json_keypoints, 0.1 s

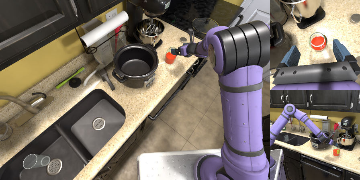R 957 -21 1087, 71 34 -62, 43 -90 0, 94. Camera 321 307 1708, 48 -2 -88, -5 -100 0
{"arm": {"points": [871.8, -62.1, 1161.3, 932.5, 30.1, 1087.5, 981.3, -72.9, 1087.0]}}

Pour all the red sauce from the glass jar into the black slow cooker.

{"arm": {"points": [877.1, -62.7, 1146.1, 937.8, 29.6, 1072.2, 986.6, -73.4, 1071.7]}}
